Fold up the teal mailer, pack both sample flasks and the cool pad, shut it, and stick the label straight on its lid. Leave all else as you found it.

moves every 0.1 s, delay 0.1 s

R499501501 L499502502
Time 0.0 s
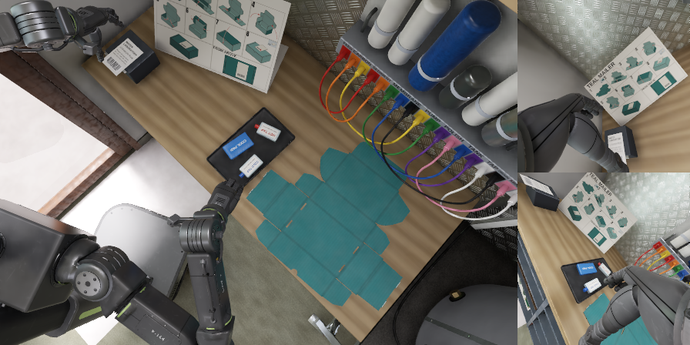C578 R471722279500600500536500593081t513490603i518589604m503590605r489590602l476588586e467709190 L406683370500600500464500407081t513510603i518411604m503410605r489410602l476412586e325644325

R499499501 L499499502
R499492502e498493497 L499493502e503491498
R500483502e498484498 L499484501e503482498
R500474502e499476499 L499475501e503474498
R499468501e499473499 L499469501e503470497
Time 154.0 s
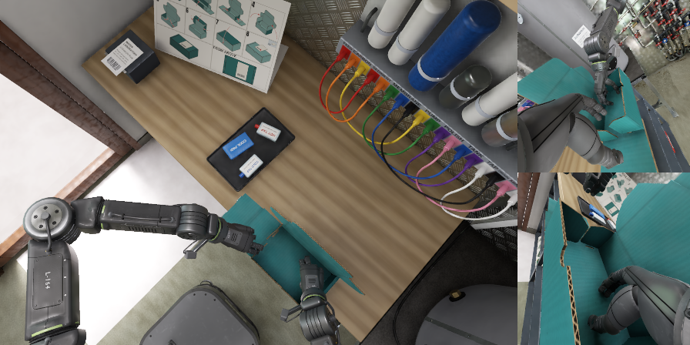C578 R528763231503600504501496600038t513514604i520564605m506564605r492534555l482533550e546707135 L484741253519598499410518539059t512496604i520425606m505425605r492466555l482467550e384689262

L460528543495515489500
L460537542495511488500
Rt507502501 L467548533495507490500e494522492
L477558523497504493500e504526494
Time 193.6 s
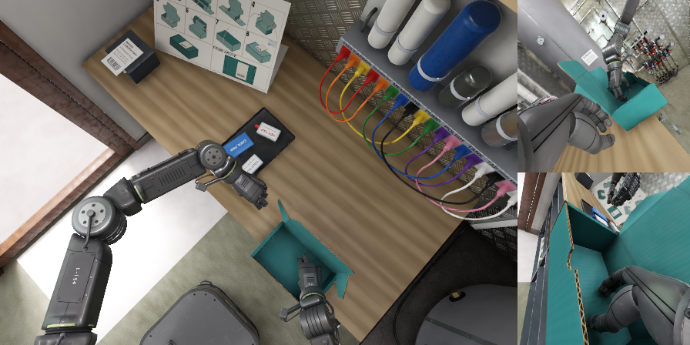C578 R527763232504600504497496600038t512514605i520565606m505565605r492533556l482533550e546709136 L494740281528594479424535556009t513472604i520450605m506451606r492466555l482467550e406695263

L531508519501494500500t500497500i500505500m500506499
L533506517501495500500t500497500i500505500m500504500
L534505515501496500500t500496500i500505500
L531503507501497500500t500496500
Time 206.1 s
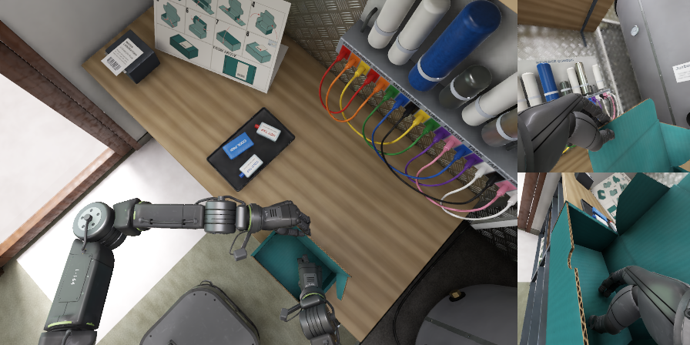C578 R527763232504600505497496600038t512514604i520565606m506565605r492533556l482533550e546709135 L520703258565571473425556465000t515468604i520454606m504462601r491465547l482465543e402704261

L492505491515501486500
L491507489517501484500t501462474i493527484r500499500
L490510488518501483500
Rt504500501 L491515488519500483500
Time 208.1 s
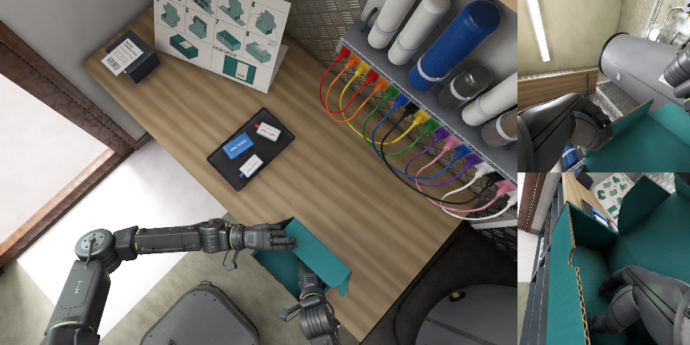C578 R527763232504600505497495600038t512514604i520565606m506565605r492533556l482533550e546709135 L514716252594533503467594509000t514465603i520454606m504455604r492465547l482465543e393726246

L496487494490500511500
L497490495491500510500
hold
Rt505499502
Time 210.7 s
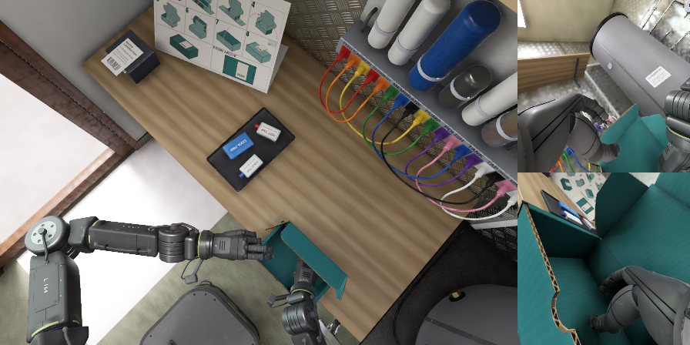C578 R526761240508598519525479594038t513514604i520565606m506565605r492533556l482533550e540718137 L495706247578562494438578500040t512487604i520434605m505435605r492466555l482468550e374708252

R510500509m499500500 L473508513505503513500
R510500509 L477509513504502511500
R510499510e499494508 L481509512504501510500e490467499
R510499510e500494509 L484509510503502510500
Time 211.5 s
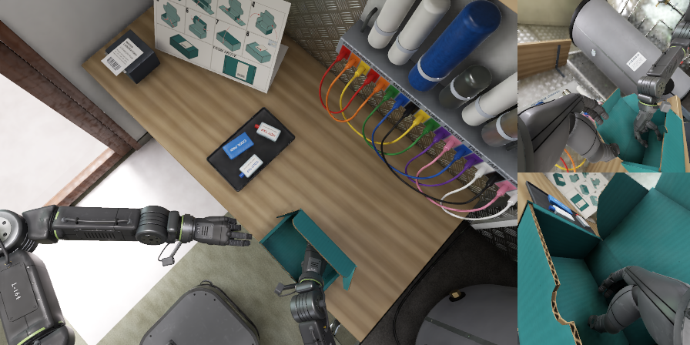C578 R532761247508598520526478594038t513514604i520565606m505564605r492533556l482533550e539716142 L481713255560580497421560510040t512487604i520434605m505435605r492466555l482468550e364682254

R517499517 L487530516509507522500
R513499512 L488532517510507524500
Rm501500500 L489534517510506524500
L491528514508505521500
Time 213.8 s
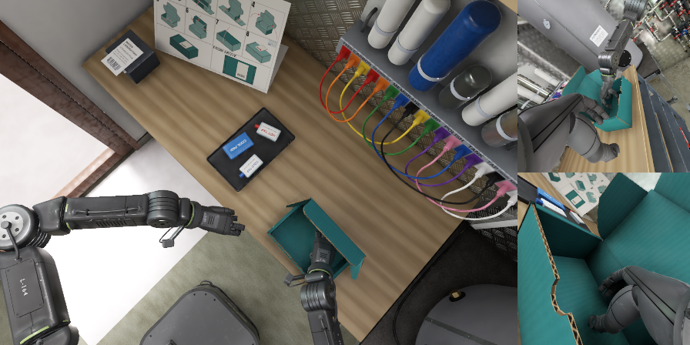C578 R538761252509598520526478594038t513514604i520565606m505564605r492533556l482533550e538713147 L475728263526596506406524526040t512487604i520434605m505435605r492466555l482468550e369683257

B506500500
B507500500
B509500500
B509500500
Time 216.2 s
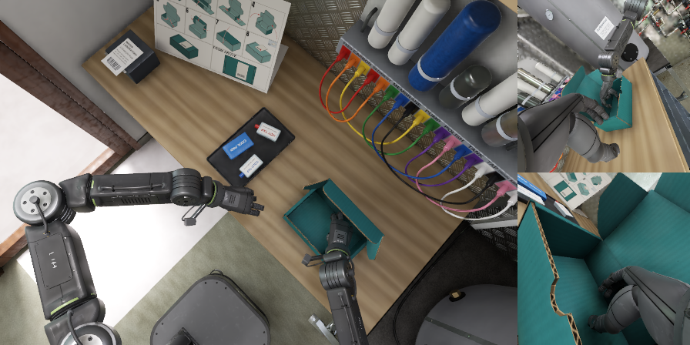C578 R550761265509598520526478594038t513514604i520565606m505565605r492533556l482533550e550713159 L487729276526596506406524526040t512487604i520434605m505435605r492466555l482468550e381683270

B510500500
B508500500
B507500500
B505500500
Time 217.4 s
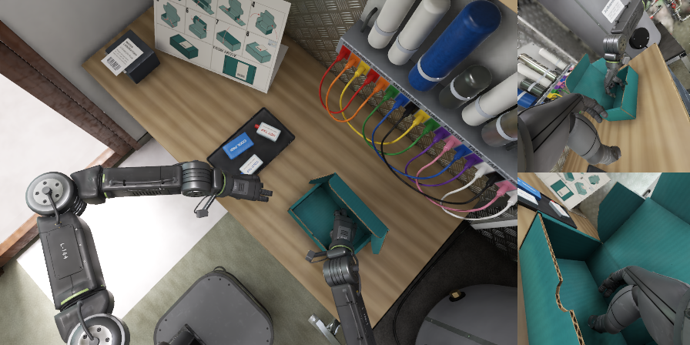C578 R551758266509598520526478594038t513514604i520565606m505565605r492533556l482533550e555713162 L492730285521597511403520513048t512491604i520430605m505430605r492466555l482468550e387683274

R483437470500497499500 L508507535504475506500
R494448457500493499500e524477466 L508507536504475506500
R508463445500488498500e527475448 L509506536504475506500
R521477436500485497500e527474433 L510507536504474507500
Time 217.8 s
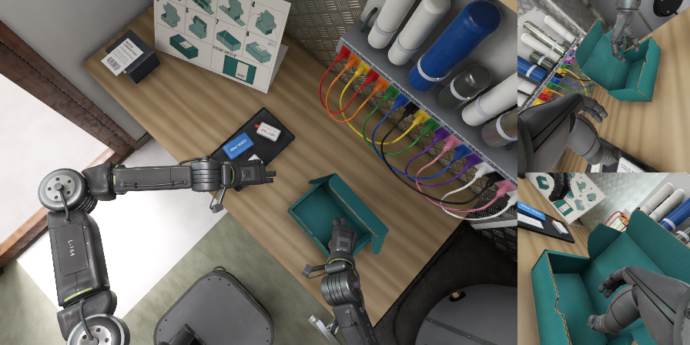C578 R547740257509597521523477595038t513514604i520565606m505565605r492533556l482533550e560708156 L494733297511598518402513488049t512492604i520430605m505430605r492466555l482468550e392685276

R530485432501482497500 L510507536504474507500
R536486433501480496500 L509507536505474507500
R541484435501478496500 L508507537505475507500
R545480439500477496500 L508507537505475507500
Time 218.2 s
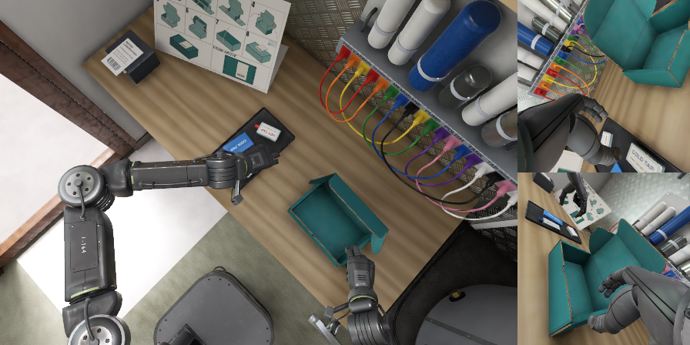C578 R556735238509597523503476597038t513514604i520565606m505565605r492533556l482533550e568700134 L497735308498597523408507463049t512492604i520429605m505430605r492466555l482468550e400687279

R546478445501478496500 L508508537504475506500
R536481460501484497500 L508508537504475506500e542503505
R522488477502490498500 L509508537504475506500
L508508538504475507500
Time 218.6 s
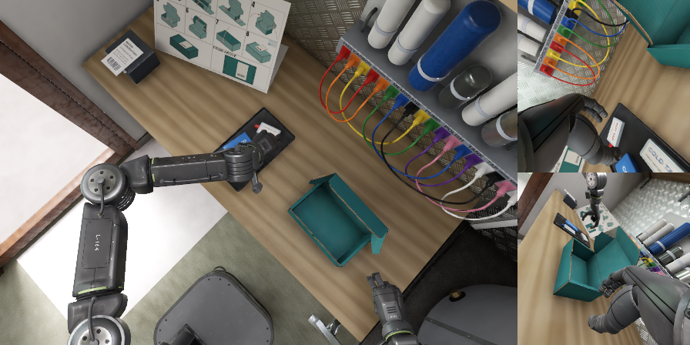C578 R568730222507596525482476595038t513514604i520565606m505565605r492533556l482533550e569690116 L499738320486596524420503440049t512492604i520429605m505430605r492466555l482468550e411689280

L508508538504475507500
L508508538504475507500
R499499499 L508510536504475507500
L506521531504478506500
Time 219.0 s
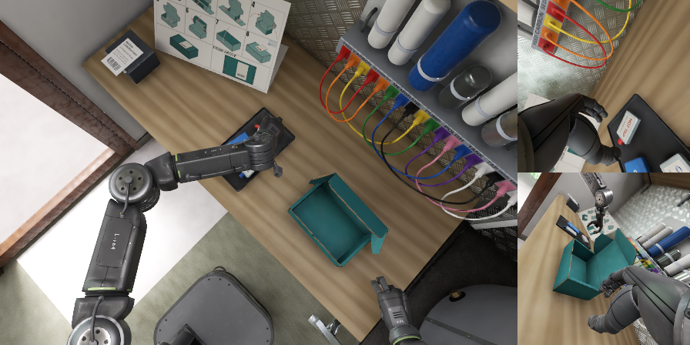C578 R570729221507596526479476595038t513514604i520565606m505565605r492533556l482533550e568689113 L501741332473594522438500421049t512492604i520429605m505430605r492466555l482468550e425690281

L505532525503482505500
L502530516
L501519509502494502500
L499508503
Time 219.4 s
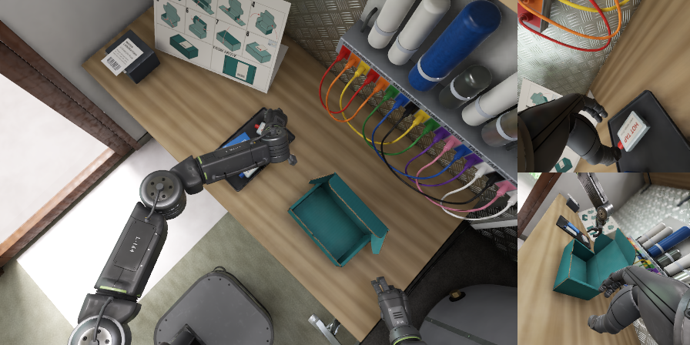C578 R570729221507596526479476595038t513514604i520565606m505565605r492533556l482533550e568689113 L503749339464592518454499411049t512492604i520429605m505430605r492466555l482468550e440693277

hold
hold
hold
hold
hold
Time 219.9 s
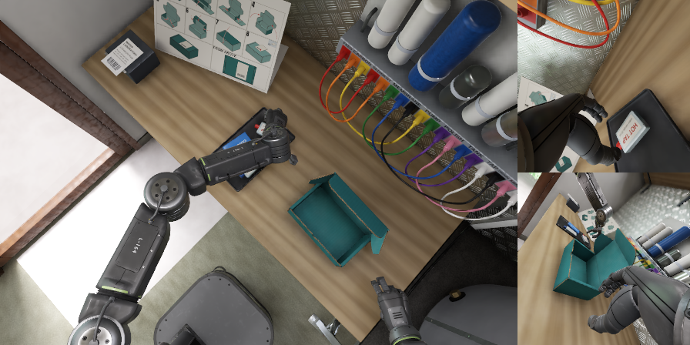C578 R570729221507596526479476595038t513514604i520565606m505565605r492533556l482533550e568689113 L503750340463591519455500411049t512492604i520429605m505430605r492466555l482468550e442694276

L498499500
R498499500
hold
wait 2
L498510499t500502500i500498500m500498500
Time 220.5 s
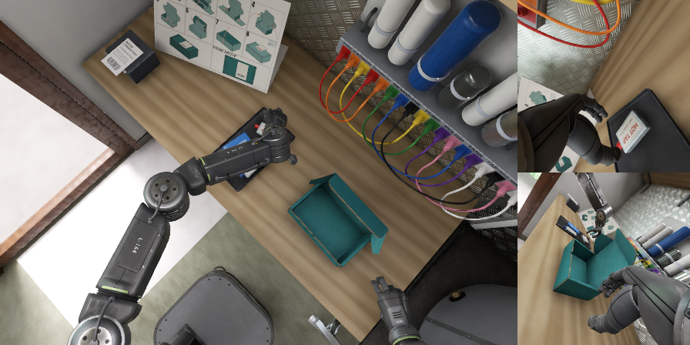C578 R570729221507596526479476595038t513514604i520565606m505565605r492533556l482533550e568689113 L503750340463591519455500411049t512492604i520429605m505430605r492466555l482468550e442694276

L498520499t500503500i500497500m500497500
L499527499
L499527499
L499524499
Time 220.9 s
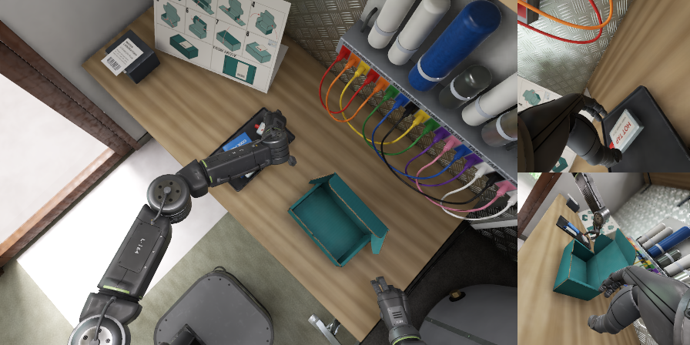C578 R570729221507596526479476595038t513514604i520565606m505565605r492533556l482533550e568689113 L503756340463591519455500411054t512494604i520427605m505427605r492466555l482468550e443696276

L499518500
L499513499
L499508499
L499504499
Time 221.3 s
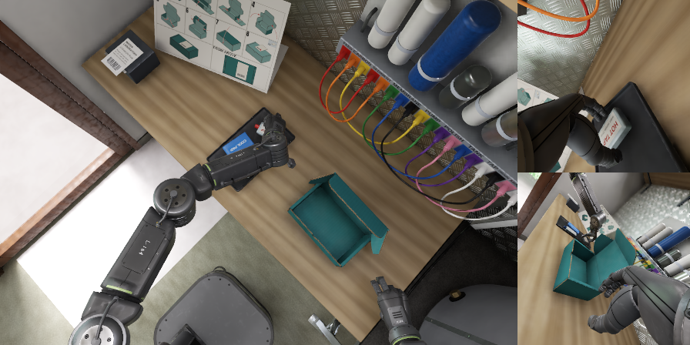C578 R570729221507596526479476595038t513514604i520565606m505565605r492533556l482533550e568689113 L503761340463591519455500411055t512494604i520427605m505427605r492466555l482468550e445700274

hold
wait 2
Lt500496500i500503500m500503500
Lt500493500i500506500m500505500
hold
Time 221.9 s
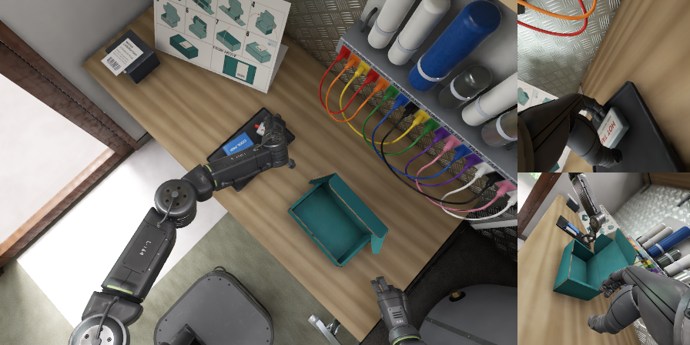C578 R570729221507596526479476595038t513514604i520565606m505565605r492533556l482533550e568689113 L503762340463591519455500411054t512494604i520427605m505428605r492466555l482468550e446700273

Lt500495500i500505500m500505500
Lt500496500i500505500m500504500
Lt500496500i500505500m500505500
Lt500496500i500505500m500504500
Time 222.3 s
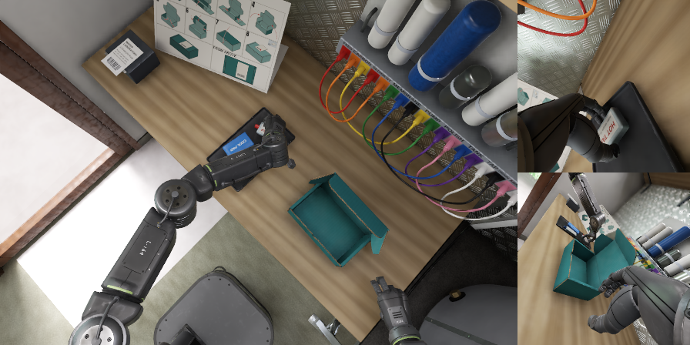C578 R570729221507596526479476595038t513514604i520565606m505565605r492533556l482533550e568689113 L503762340463591519455500411039t512486604i520435605m505434605r492466555l482468550e446700273

Lt500501500i500499500m500504500
Lt501496500i500501500m500501500
Lt501491499i500503499m500502499r500500498l500499499
Lt501486498i499506499m500504499l501500498
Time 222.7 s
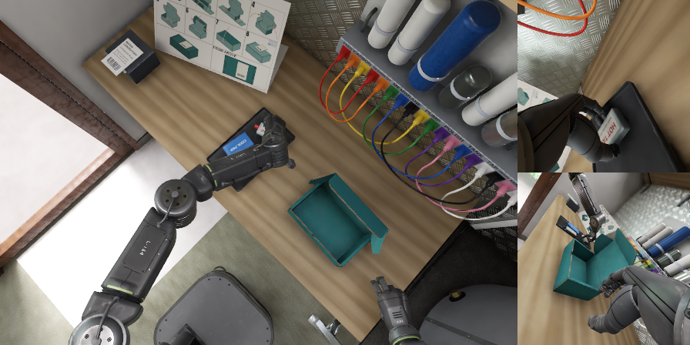C578 R570729221507596526479476595038t513514604i520565606m505565605r492533556l482533550e568689113 L503762340463591519455500411038t512487604i520436605m505436605r492466555l482468550e446700273

Lt501488498r500500497l501500498
Lt501488498i499507499m500506499l501500498
Lr500500498l500500498
Lr500500498l500500498
Lr500500498l500500498
hold
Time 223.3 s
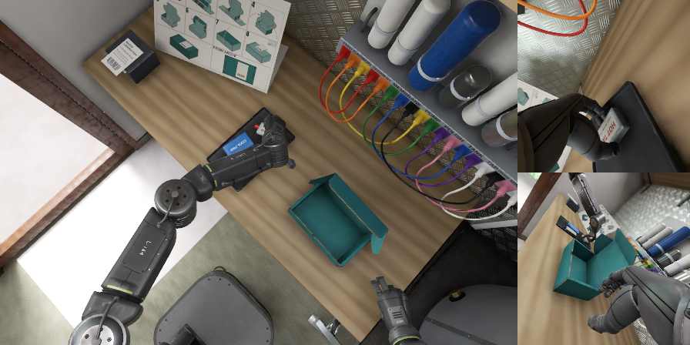C578 R570729221507596526479476595038t513514604i520565606m505565605r492533556l482533550e568689113 L503762340463591519455500411036t513485604i520436605m505436605r492466551l482467546e446700273

Lt500488498r500500498l500499498
L499494499
L499485499
L499466499r500499499l500499499e491481508
L499449497500501500500
L500442489500507500500
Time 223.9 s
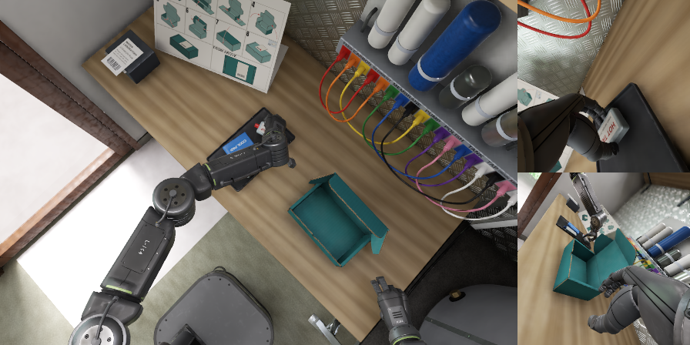C578 R570729221507596526479476595038t513514604i520565606m505565605r492533556l482533550e568689113 L503759340464591519455500411036t512485604i520437605m505436605r492466549l482466544e444698274

L502445480500513500500
L504458472500519500500i500506499r499499499
L505472466500523500500
L506485463499525500500
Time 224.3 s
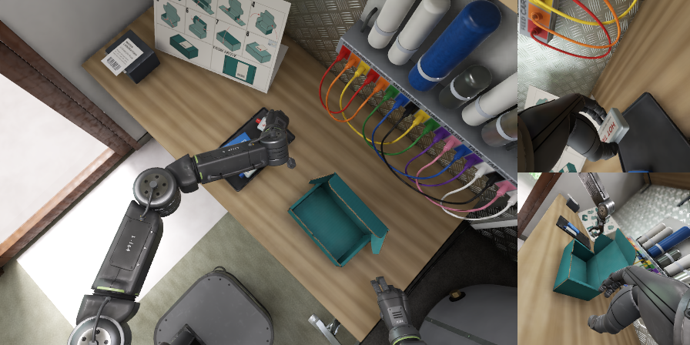C578 R570729221507596526479475595038t513514604i520565606m505565605r492533556l482533550e568689113 L504742336466591523446501416036t512485604i520437605m505436605r492465548l482465543e436691279

L507492462499526500500
L507495461499526500500
L507497461500526500500
L507497461500527500500
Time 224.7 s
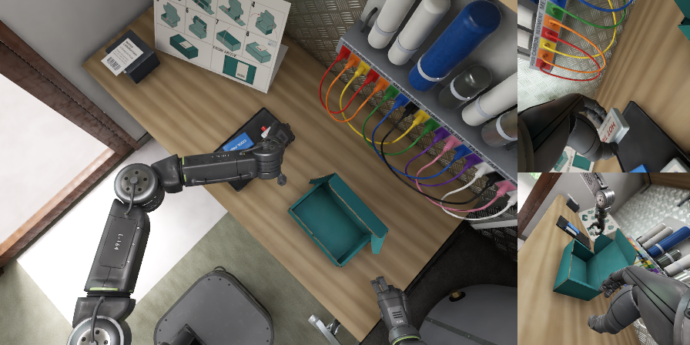C578 R570729221507596526479476595038t513514604i520565606m505565605r492533556l482533550e568689113 L506739325473591531426500433036t512485604i520437605m505436605r491465547l482465543e427689280

L506498461500527500500
L506498461499527500500e485496501
L507497462499526500500
L507497462499526500500
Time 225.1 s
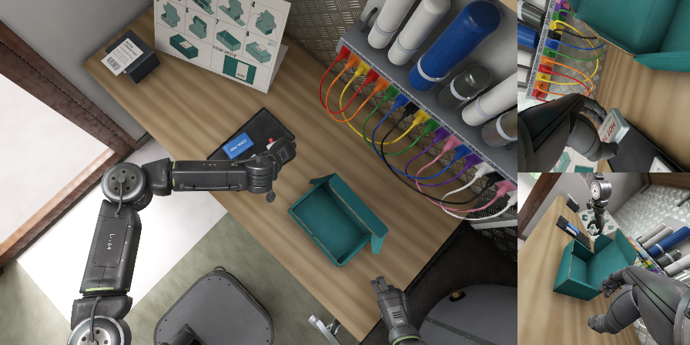C578 R570729221507596526479476595038t513514604i520565606m505565605r492533556l482533550e569689113 L509738314482591537410500457036t512485604i520437605m505436605r491465547l482465543e421689281

L507497462500526500500
L507497462500527500500
L507497463500527500500
L507497463499527500500
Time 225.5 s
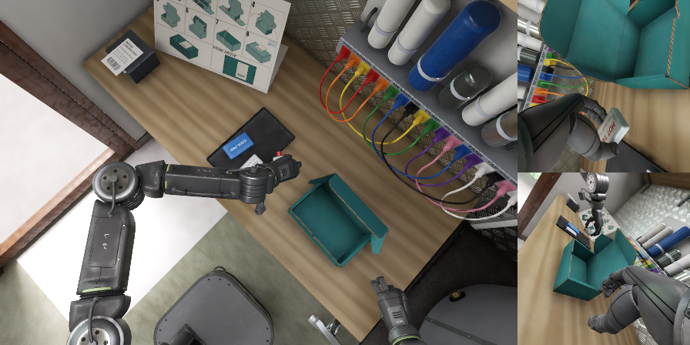C578 R570729221507596526479476595038t513514604i520565606m505565605r492533556l482533550e568689114 L512737303493591541401500483036t512485604i520437605m505436605r491465547l482465543e417688281

L507497463499526500500
L508497462499526500500
L510497462500526500500
L514497462500526500500t502488498r500499499e510496501
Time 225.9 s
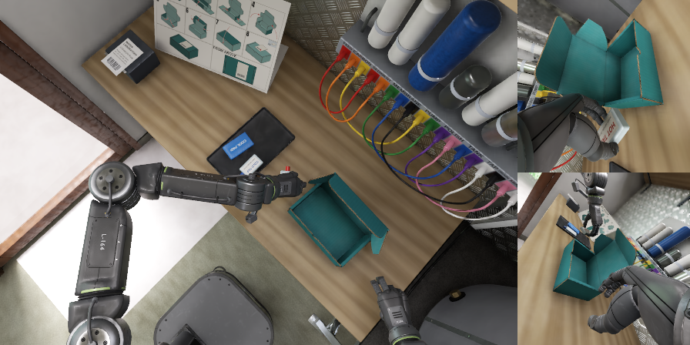C578 R570729221507596526479476595038t513514604i520565606m505565605r492533556l482533550e568689114 L514736291504591541401500511036t512485604i520437605m505436605r491465547l482465543e415687281

L519497461500526500500e517496501
L527496459499526500500e526496501
L535497457499526500500e535497500
L542496456499526500500
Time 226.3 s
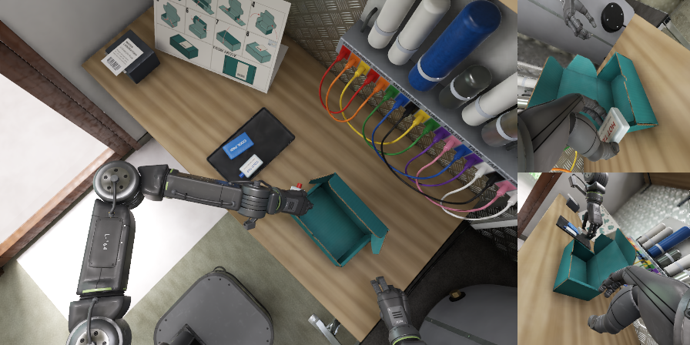C578 R570729221507596526479476595038t513514604i520565606m505565605r492533556l482533550e568689114 L521736278516591538409499541036t513485604i520437605m505436605r491464547l482465543e422686281

L547497456500526500500
L550498456500526499500
L550504458500525499500
L543521470500520499500
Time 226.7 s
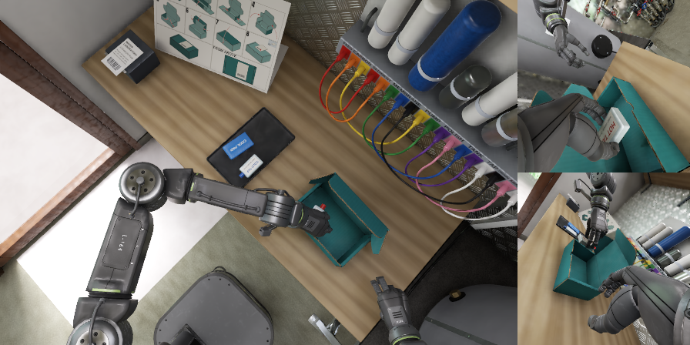C578 R570729221507596526479476595038t513514604i520565606m505565605r492533556l482533550e569689114 L534735266524591532421499562036t513485604i520437605m505436605r491464547l482465543e434686280

L535541485500514499500
L523557497e529532482
L514565503e520533483
L506556504e512529486
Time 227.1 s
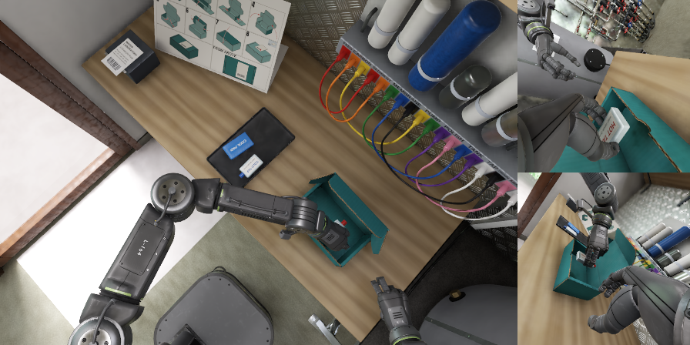C578 R570729221507596526479475595038t513514604i520565606m505565605r492533556l482533550e569689113 L547745259530592527434500575036t513485604i520437605m505436605r491464547l482465543e447693275

L501542503
L499526501
L498516500
hold
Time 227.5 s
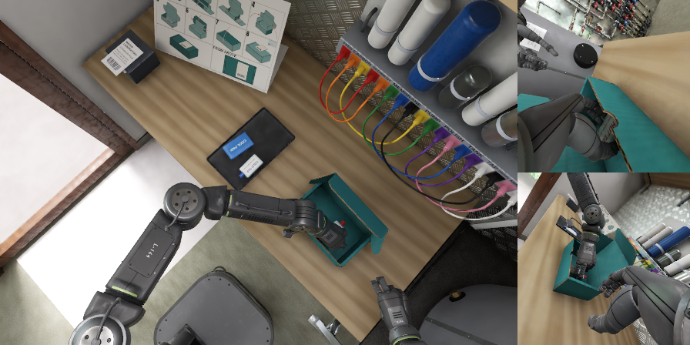C578 R570729221507596526479475595038t513514604i520565606m505565605r492533556l482533550e568689113 L549759260531591527435500576036t513485604i520437605m505436605r491464547l482465543e450700271

L498504500
hold
Lt500488498m500506498
hold
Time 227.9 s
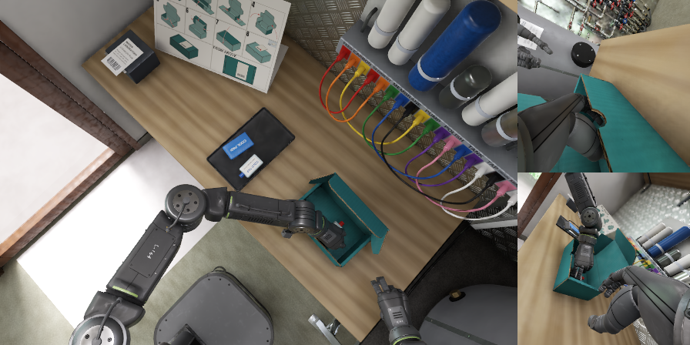C578 R570729221507596526479475595038t513514604i520565606m505565605r492533556l482533550e568689113 L549762260531591527435500576036t513485604i520437605m505436605r491464547l482465543e450702271

hold
Lt500494499i500503500m500503499
Lt501500500i500499500m500500501
Lt500501500m500499500
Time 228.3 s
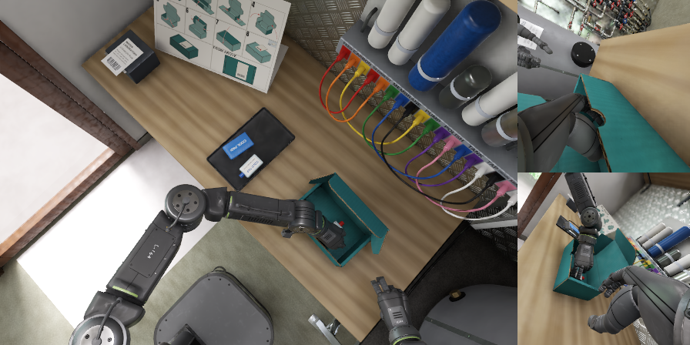C578 R570729221507596526479475595038t513514604i520565606m505565605r492533556l482533550e569689113 L549762260531591527435500576036t513485604i520436605m506436605r491464547l482465543e450702271

Lt500501500i500498500m500498500
Lt500502500i500498500m500498500
Lt500503500i500497500m500497500
Lt500503500r500501501l500500501
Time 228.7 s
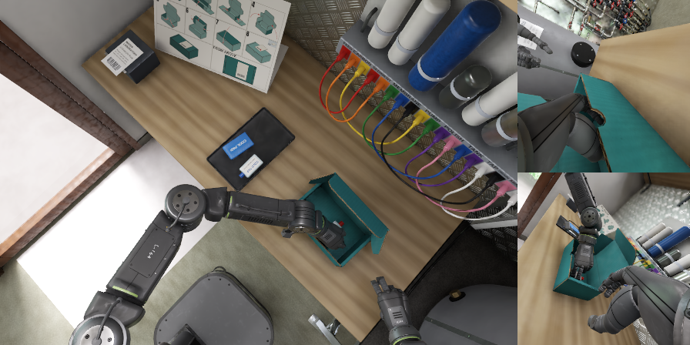C578 R570729221507596526479475595038t513514604i520565606m505565605r492533556l482533550e569689113 L549762260531591527435500576040t513487604i520434605m506434605r491464547l482465543e450702271

Ll501502502
Lr500502505l500502504
Lr500501504l500501503
hold
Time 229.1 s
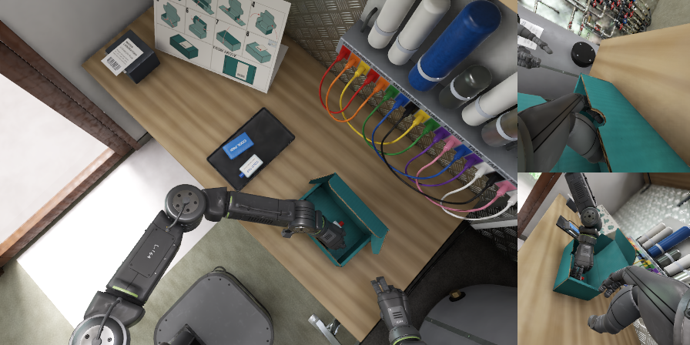C578 R570729221507596526479475595038t513514604i520565606m505565605r492533556l482533550e569689113 L549762260531591527435500576045t513490604i520432605m506432605r491466551l482467546e450702271

Lr500500502l501500501
L498488499l501500501
L497468498r500500502l500500501
L494448497r500500502l500500501
L491436496l500500501e490466514
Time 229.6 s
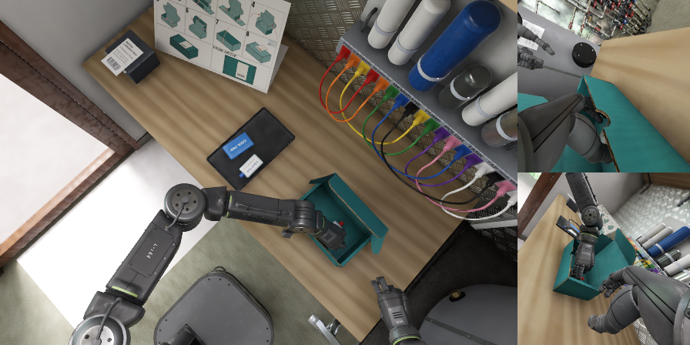C578 R570729221507596526479475595038t513514604i520565606m505565605r492533556l482533550e569689113 L549759260531591527435500576045t513490604i520432605m506432605r492466553l482467548e450700272

L481439502r500500502l500500501
L469452513l500500501
L456468526500499500500l501500501
L448481536l501500501
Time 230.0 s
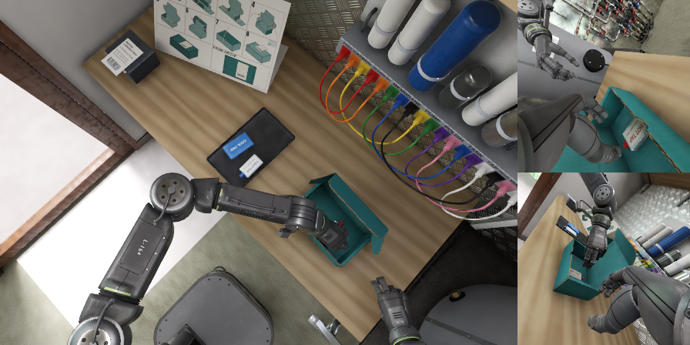C578 R570729221507596527479475595038t513514604i520565606m505565605r492533556l482533550e568689113 L544741260531591527435500576045t513490604i520432605m506432605r492466555l482467549e444691276

L444490541499498500500
L443495543e446495508
L443498544500498501500
L444500545500498501500
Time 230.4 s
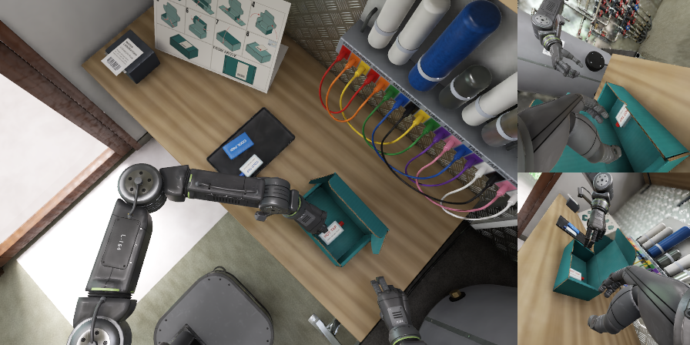C578 R570729221507596527479475595038t513514604i520565606m505565605r492533556l482533550e568689113 L529736271531591527433500575045t513490604i520432605m506432605r492466556l482467550e428689281

L446503547500498501500
L448506548500498500500
L450508550500497500500
L450510550
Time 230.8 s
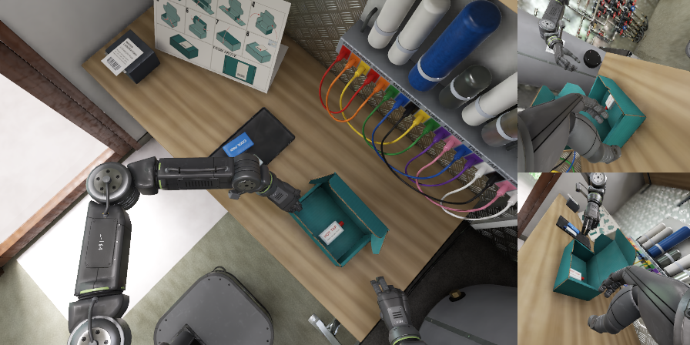C578 R570729221507596526479475595038t513514604i520565606m505565605r492533556l482533550e569689113 L512737286530591528432500573045t513490604i520432605m506432605r492466556l482467550e413688281

L451510550500497500500e473500495
L451510550500497500500e477500495
L456517545e484502496
L464529537
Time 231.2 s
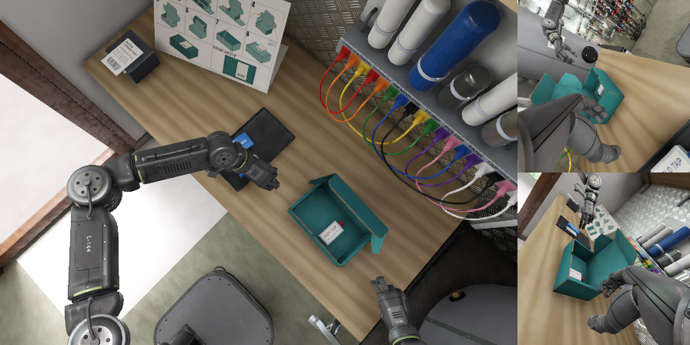C578 R570729221507596526479475595038t513514604i520565606m505565605r492533556l482533550e569689114 L498740302529591528430500571045t513490604i520432605m506432605r492466556l482467550e403689279

L474533526
L485525514501499501500
L493513506
hold
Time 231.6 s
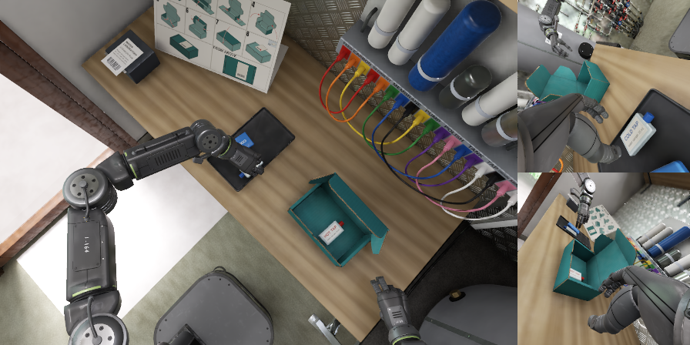C578 R570729221507596526479476595038t513514604i520565606m505565605r492533556l482533550e569689114 L488749312529591529429501570045t513490604i520432605m506432605r492466556l482467550e400691278

hold
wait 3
L500499499
hold
hold
